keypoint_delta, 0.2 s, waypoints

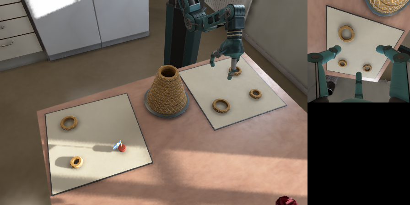R 329 755 818, -1 100 1, -11 -1 99, 99, tips 0 -58 152, 50 29 153, -50 29 153. Base. Camera 948, 0 78 63, 100 0 0

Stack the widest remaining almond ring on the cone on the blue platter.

R501549471500498494504500504t500500500i500500500m500500500 B500500500
